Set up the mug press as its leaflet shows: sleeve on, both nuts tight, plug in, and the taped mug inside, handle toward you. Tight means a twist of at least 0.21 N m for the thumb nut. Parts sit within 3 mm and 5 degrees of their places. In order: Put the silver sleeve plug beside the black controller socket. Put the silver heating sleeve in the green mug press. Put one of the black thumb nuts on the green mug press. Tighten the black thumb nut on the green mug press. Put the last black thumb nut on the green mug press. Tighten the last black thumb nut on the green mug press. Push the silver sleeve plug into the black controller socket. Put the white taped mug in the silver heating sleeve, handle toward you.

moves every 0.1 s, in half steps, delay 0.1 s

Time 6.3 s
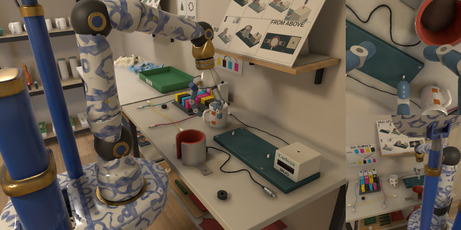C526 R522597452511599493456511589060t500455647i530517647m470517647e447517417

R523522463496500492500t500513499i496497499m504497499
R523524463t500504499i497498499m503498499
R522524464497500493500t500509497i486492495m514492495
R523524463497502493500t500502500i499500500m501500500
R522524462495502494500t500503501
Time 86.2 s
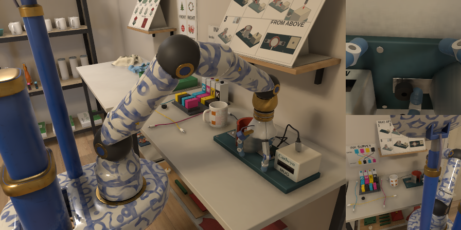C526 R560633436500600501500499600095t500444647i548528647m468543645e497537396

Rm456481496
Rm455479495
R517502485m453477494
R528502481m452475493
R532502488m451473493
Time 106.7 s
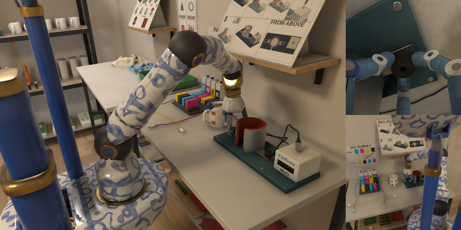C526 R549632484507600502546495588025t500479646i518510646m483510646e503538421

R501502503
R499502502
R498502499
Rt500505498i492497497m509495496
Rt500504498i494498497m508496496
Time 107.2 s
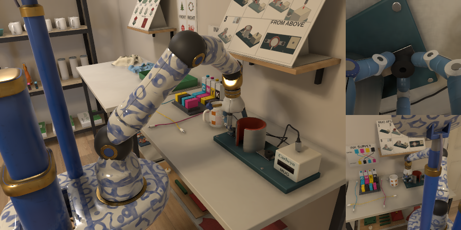C526 R549632484507600502546495589024t500480645i517510645m482510646e503538421

Rm508495496
Rt500503499
R500500500
hold
Rt500502499i495498498m506496497
Rt500501499i498499499m502499499
R500500500500498500500t500499500i501500500m499500500
Rt500499500i501501500m499501500
R498500499500498500500t500498500i502501500m498501500
R498502499500496500500t500497500i502501500m498501500
R497502498500492500500t500494500i505503500m494503500
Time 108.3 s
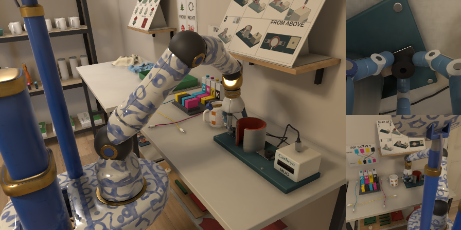C526 R549632484507600502545495589029t500478646i519511646m480512646e503538421

R494500498500490500500t500488501i511506501m489506500
R492500497498488499500t500484501i515508501m486508500
R493502495498486499500t500481501i517510501m484509500
R495502494500484500500t500481500i518510500m483510500
R495500494499482502500t500483500i516509500m484509500
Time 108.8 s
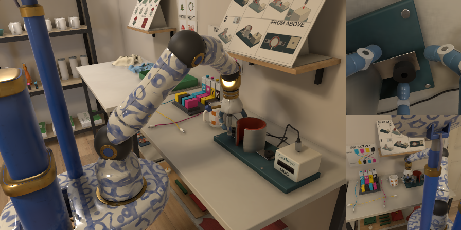C526 R547633483507600502533495594072t500455647i537522647m462522647e502538419

R493500493499482502500
R493502493499484502500
R494502491499484502500
R496502492498484503500e508506489
R496500492498484503500e509508487
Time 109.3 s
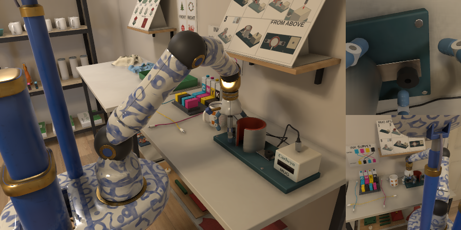C526 R546633482505600502520497598095t500444647i548528647m452528647e502538418

R496500492498486503500
R496500492498486503500
R497498493498486506500
R497498491498488506500
R484500484
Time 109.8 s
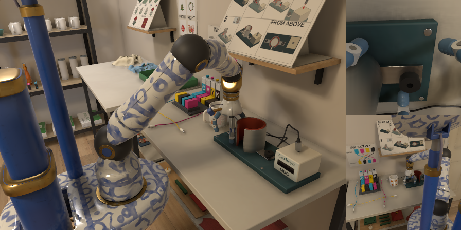C526 R544633479501600501506499600095t500444647i548528647m451528647e504540415

R470500479
R466498476
R463498477
R449498489m506498500
R442498511m510498501
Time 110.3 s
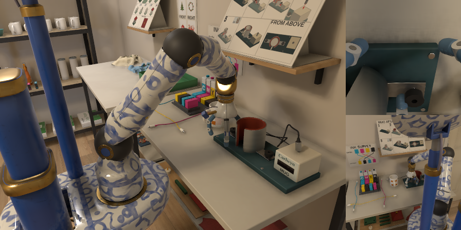C526 R537633474501600500505500600100t500444647i548528647m443528646e499536412

R469500537m510499501
R508500555m507502500
R536502540m501503500
R544502511m495505500
R540502489m492504500
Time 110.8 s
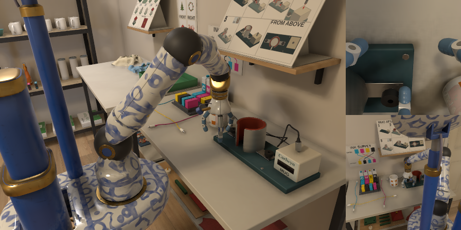C526 R535633482500600500505500600090t500444647i548528647m460527646e500536417

R529500479m490503500e511510484
R517500473m488498500
R505500465m488494500
R491500464m494489500
R475500470m500487501
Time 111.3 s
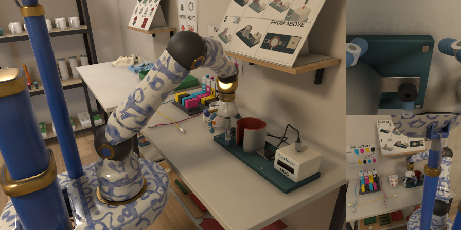C526 R540633477500600500504500600103t500444647i548528647m444538645e502537413

R455500488m507488501
R444498510m511491501
R469498537m514493501
R508500555m512499501
R536502540m505503501
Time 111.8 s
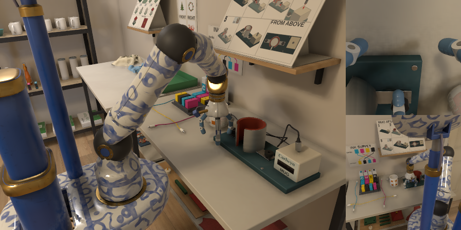C526 R532633480501600500505500600088t500444647i548528647m457515645e498534415

R542504512m496510501
R541506490m489511501
R533504477m483508501
R519502469m482507500e505504479
R508500464m481500500
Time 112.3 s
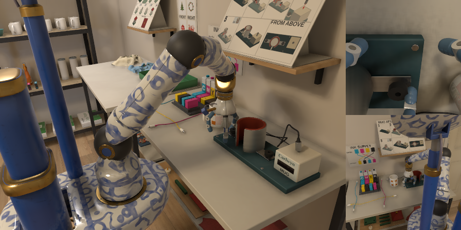C526 R539633480500600501503499600093t500444647i548528647m462537646e502537416

R493500464m486494500
R477500470m494488501
R454500485m503488502
R444500507m509485502
R468500536m517487503
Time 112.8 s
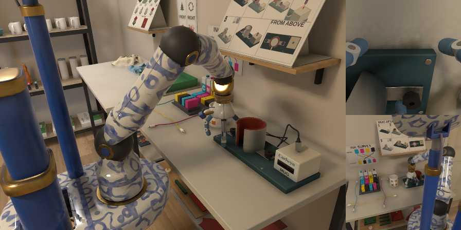C526 R534633474501600500506500600108t500444647i548528647m431530644e498534411

R506500555m518493502
R534500543m512502501
R543504515m502510501
R539506493m492514502
R533506481m482516502
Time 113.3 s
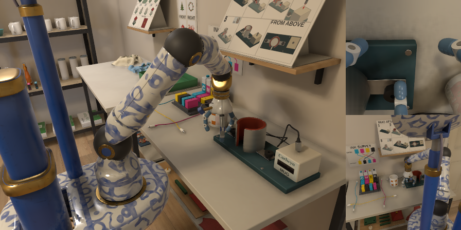C526 R536633482501600500505500600080t500444647i548528647m471515644e501536417

R524506473m474515502
R514506466m467513502e500502476
R500504466m459509502
R492504465m456504500
R498504474m455498498
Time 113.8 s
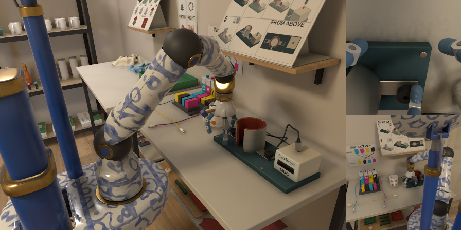C526 R537633476501600501502499600091t500444647i548528647m471540645e500536412

R507506483m457494497
Rm457491496
Rm456490495
Rm454489494
Rm453491493
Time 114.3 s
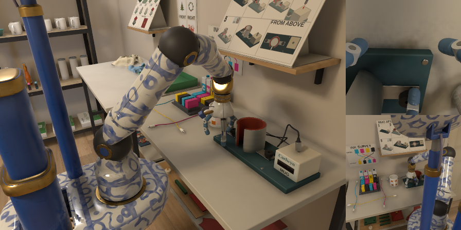C526 R535632474501600501501499600091t500444647i548528647m462530646e498534410

R508508498m454500492
R469502510m500501500
R452498520m522497506
R481498541m528496507
R515500552m530499506
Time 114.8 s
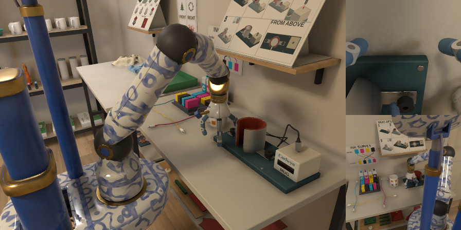C526 R532633475501600500506500600109t500444647i548528647m426522642e496533412

R531504539m528508504
R532506520m522517503
R529506503m515524503
R523506492m509530503
R511508484m502533503
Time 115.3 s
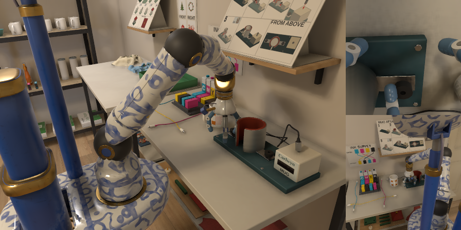C526 R539632479502600500508500600086t500444647i548528647m459505644e501536416

R499508480m497532502
R485506480m494530500e493498478
R471506485m494528499e488492482
R451504500m498524498e482486495
R445502523m502520498
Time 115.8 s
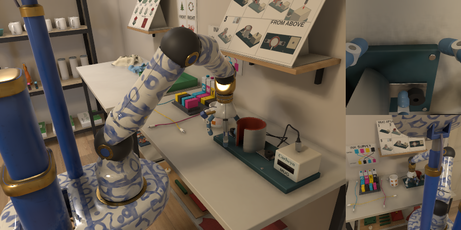C526 R536633473501600500507500600098t500444647i548528647m448530646e498535411

R475502551m509518498
R513502562m509520498
R539504535m501500500
R539498503m499487502
R532498486m499485502
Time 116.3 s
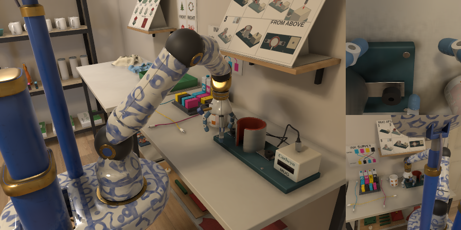C526 R536633482500600500505500600101t500444647i548528647m454545645e501536417

R522500479m499489501
R511500474m501496500
R500500468m500494500
R486498468m502490501
R468498473m506487501
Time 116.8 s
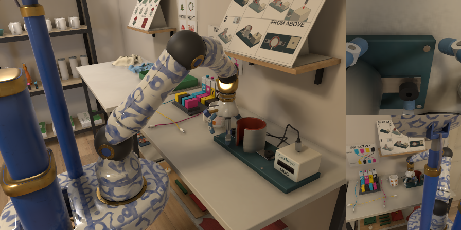C526 R540633476500600500504500600103t500444647i548528647m446541645e501537414

R446498490m512484502
R444498514m517483501e481484504
R475500543m518488501
R515502552m507499500
R537502531m498504500
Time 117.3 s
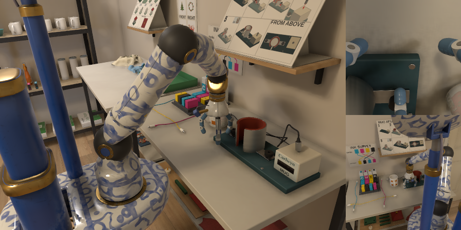C526 R532633479500600500505500600089t500444647i548528647m457517646e497534414

R540502506m489510501
R536502486m485511501
R529502476m483507500
R516500467m483504500
R503500463m487498500
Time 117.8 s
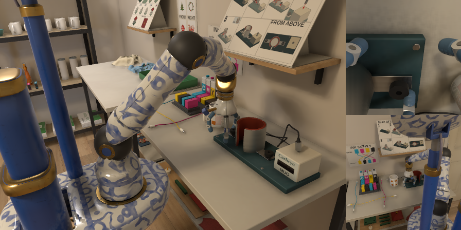C526 R539633480500600500504500600098t500444647i548528647m454537646e502538416

R487498466m494494500
R472498473m500492501
R451498490m504488501
R444498514m511488502
R473500542m516489502e508504520
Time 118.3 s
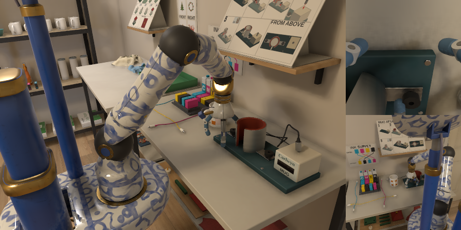C526 R534633474500600500506500600105t500444647i548528647m435527645e497534412

R511500554m516497501e533524526
R536502535m508505500
R542504510m498512501
R538504487m489514502
R530506477m482515503
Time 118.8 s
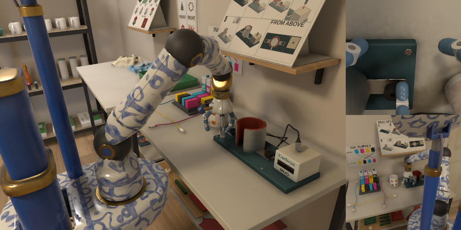C526 R536633482500600500505500600081t500444647i548528647m471519644e501537416

R520506468m474513502
R510504465m468511502
R498504464m462506501
R484504470m459501500
R464504485m459495499
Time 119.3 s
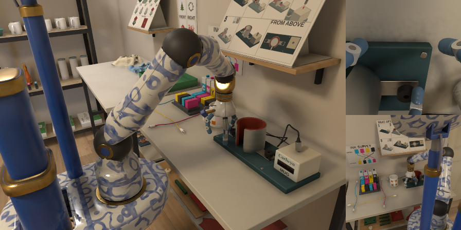C526 R536633476501600501502499600094t500444647i548528647m470544644e500536412

R459504506m462491498
R487504532m470488498
R521502544m479489498
R542502527m484490498
R545500502m490490498
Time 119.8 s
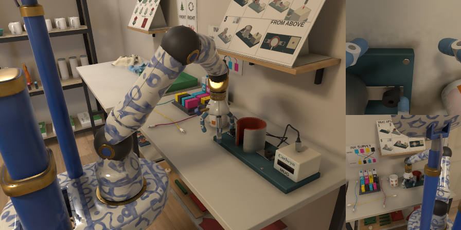C526 R534633482500600500503500600107t500444647i548528647m435534645e499535416

R534500487m511494502e515514489
R523500482m519498503
R512500479m519499503
R504498481m513501501
R503500485
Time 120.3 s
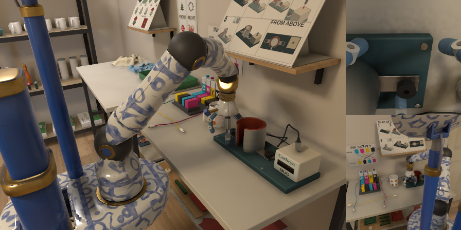C526 R540633478500600500505500600100t500444647i548528647m445528646e502538414

R504500488m508499500
Rm509496500
hold
Rm507497501
Rm508497501
R501498498
R509500494
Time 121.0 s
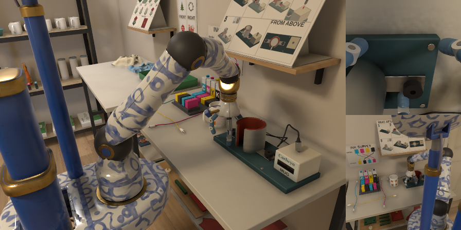C526 R541633476500600500505500600097t500444647i548528647m450529647e502538413

R516500499m507497500
R513500516
R504500532m498501500
R497500529m495502500
R494500520
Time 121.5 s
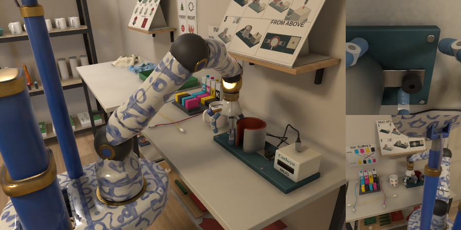C526 R543633479500600500505500600092t500444647i548528647m456526647e504539415

hold
hold
hold
R502498501500502500500t500504500i497498500m503498500
R505498503500504500500t500510500i492495500m508495500
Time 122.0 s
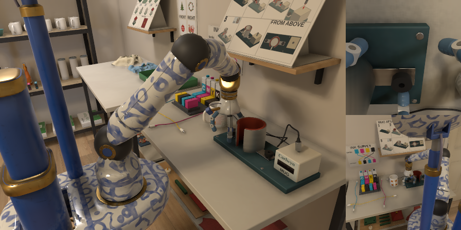C526 R543633482500600500505500600095t500444647i548528647m452528647e504540417

R507500505500504500500t500512500i490494500m510494500
R508500503500504500500t500511500i490494500m510494500
R508500503500504500500t500511500i490494500m510494500
R506500502500504500500t500512500i490494500m511494500
R505500503500506500500t500512500i489494500m511494500
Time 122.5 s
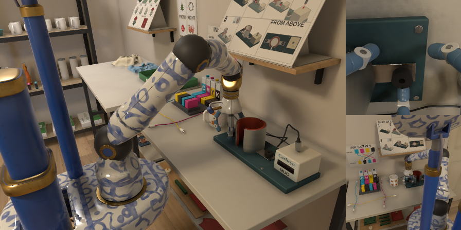C526 R544633483500600500509500600065t500460647i535520647m464521647e505540418

R506500502500506500500t500502499i496498499m504497499
R506500502500504500500t500510496i485492494m517490493
R506500502500504500500t500520490i473485485m530482484
R508500503500504500500t500529485i465480477m538477475
R503498502500504500500t500521489i475485483m535479477
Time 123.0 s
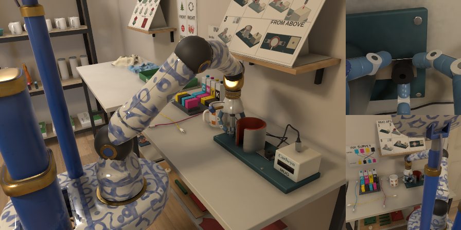C526 R547634484500600500513500599026t500480641i513508639m475515645e506541419

R503496499500506500500t500514495i482490490m534481479
R506496499t500484509i517512510m498502503
R507496500500504500500t500481510i520515511m496502504
R509498501499506497500t500479509i522517510m495502503
R508498503501506498500t500493503i510507504
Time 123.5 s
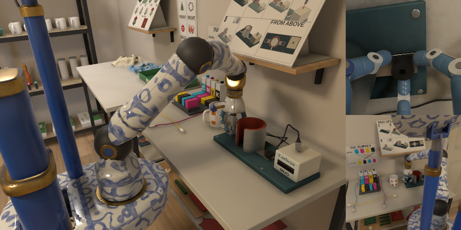C526 R548633484500600500518500598041t500471647i524514647m476514647e507542420

R506500502500504500500t500502499i499499500m499500500
Rt500506497i494496498m501500499
Rt500505498
Rt500503498m501500499
Rt500507499i494496499m506496499
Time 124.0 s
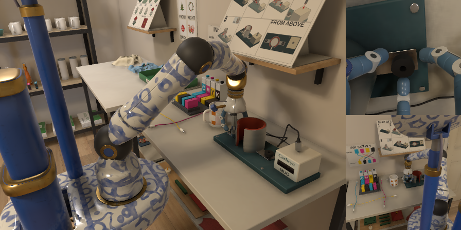C526 R549633485500600500520500598043t500471647i526515647m475515647e507543421

Rt500512500i489493500m511494500
Ri489493499m510494500
Rt500511500i489494499m510494500
Rt500505497i492496496m506496496
Rt500518489i477487484m522487484
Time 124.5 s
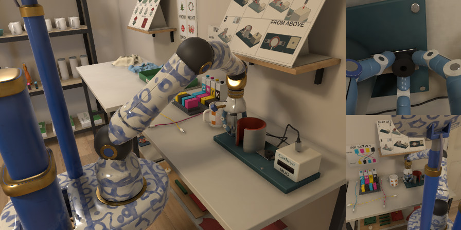C526 R549633484500600500520500598025t500480648i518511648m483510648e507543421

Rt500529480i465479470m534480470
Rt500525485i469482476m530483477
Rt500525485m530483477
R502496501t500528483i466482473m533481473
Rt500530480i463480469m535479469
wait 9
R502496501500510500500
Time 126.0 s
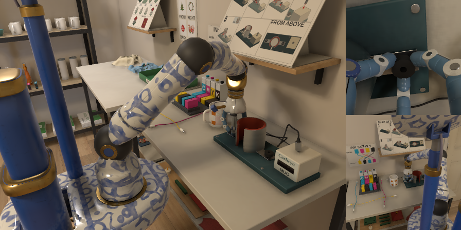C526 R549634484500600500520500598021t500481645i517509646m484509645e507543421

R502496501500520500500
R502496501500530500500i463482469m535478469e496496502
R502496501500536500500
R502496501500538500500
R502496501500538500500i461483469m533476469
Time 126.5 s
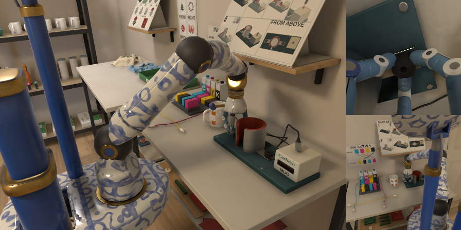C526 R549634484500600500542500591021t500482645i518507646m485511645e507542422

R502496501500538500500
R502496501500534500500
R502496501500530500500
R502496501501528498500i460485469
R502496501501522498500
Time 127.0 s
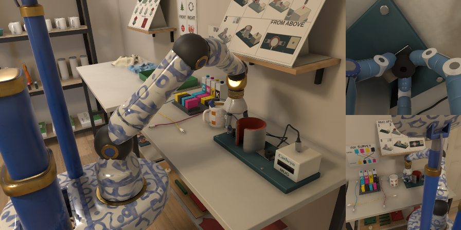C526 R549634484500600500566500575021t500481645i518507646m486511645e505541424

R502496501500516500500m532475470
hold
hold
hold
R500500500500500500500i459487469m532474470
hold
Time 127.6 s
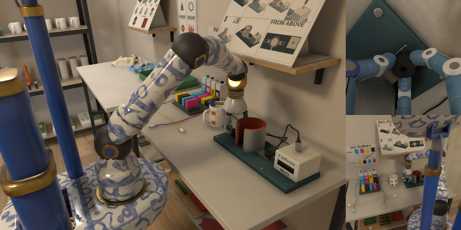C526 R549634484500600500573500569021t500481645i518507646m485511645e504540424

hold
hold
R500500500500500500500
Rt500529481i459487468m532473469
hold
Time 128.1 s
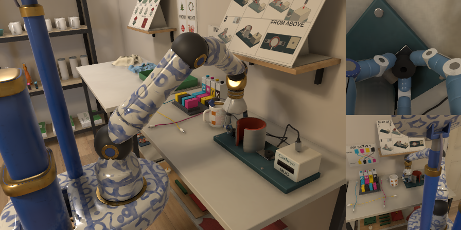C526 R549634484500600500572500570021t500482645i518508646m485510645e504540424

hold
R502498501500498500500t500521488i468489479m525480480
R502496501500490500500t500507497i490497496m508493496
R502496501500486500500t500499500i501500500m500501500
R502496501500486500500m500501500
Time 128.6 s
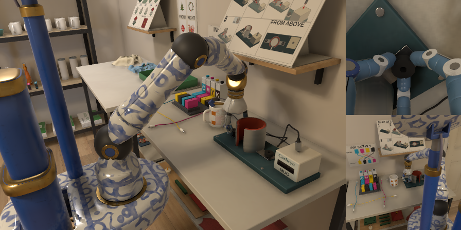C526 R549634485500600500569500573022t500481645i517508646m484510645e504540424

R500498500500490500500t500499500i501500500m499502500
R500498500501492498500t500499499i501501499m499502499
Rt500498499i503502499m498502499
R500498500500494500500t500498499
R500500500499486502500i502501500m498501500
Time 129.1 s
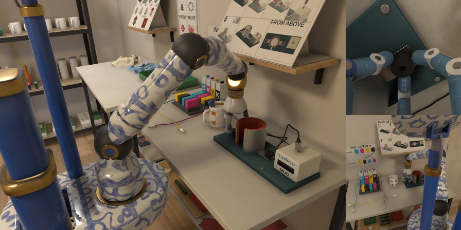C526 R549633485501600501562499578029t500477645i520509646m482512645e505540424

R500500500500476500500
R500500500500470500500t500499501i501502501m497501501
R500500500500468500500t500498501
R500500500500468500500i501502501m497501501
R500498500501468498500m498500501
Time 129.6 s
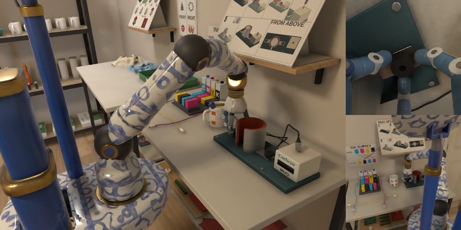C526 R549633485500600500541500591035t500474646i523512646m479513646e506541422

R498498499501468498500t500499501
R498500499498472499500i501501500
R500500500498484499500
R502500501500494500500
hold
